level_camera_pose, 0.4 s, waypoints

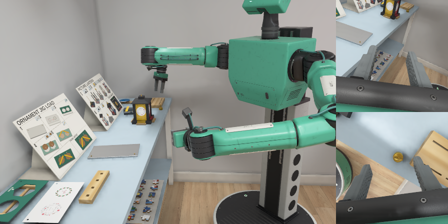R -88 493 1861, -18 98 -12, -56 0 83, 65. L 25 406 937, -27 20 94, 96 -1 28, 47. Base. Camera 637, -2 33 94, 100 5 0
R478623715482598488444500583065 L506601484473520594596499528047 B500500500

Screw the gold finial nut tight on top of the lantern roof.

R479639718486599490440499580065 L506601484473520594596500528047
